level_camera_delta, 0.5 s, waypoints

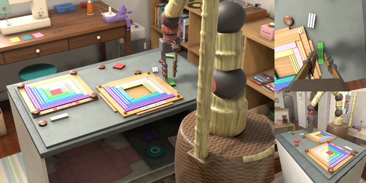R 129 858 1661, 0 100 0, 96 0 28, 32. Base. Camera 920, -2 50 87, 100 3 0

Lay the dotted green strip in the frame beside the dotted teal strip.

R503520501500501500500 B500500500
